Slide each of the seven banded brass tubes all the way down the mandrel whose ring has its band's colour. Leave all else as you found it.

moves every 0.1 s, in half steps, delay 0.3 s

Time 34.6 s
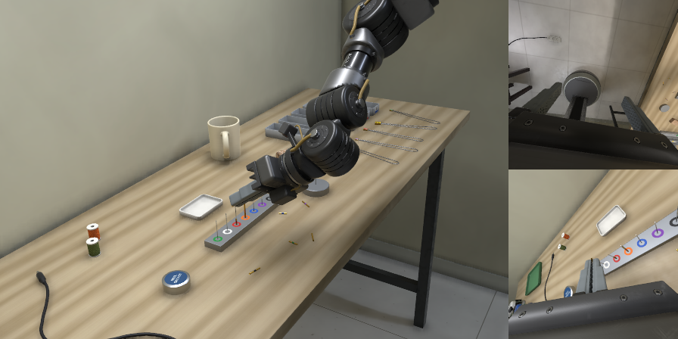C525 R483618469421555527556547569002e555550517 L605549395500600500421500562110e664448391

R496502501540488499500
R498502499521494500500
hold
R502504501
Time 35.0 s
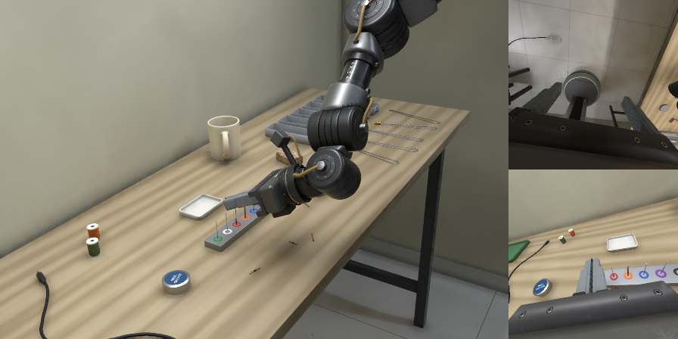C525 R480618469414539533538505592002e553547505 L605549395500600500421500561110e664448391

R502506501
R502506501
R500504500
hold
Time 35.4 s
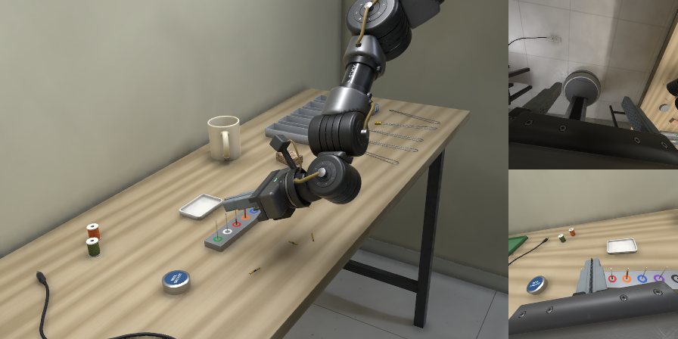C525 R480619469414537534537500593002e553547502 L605549395500600500421500561110e664448391

hold
R502500501
hold
R500500500
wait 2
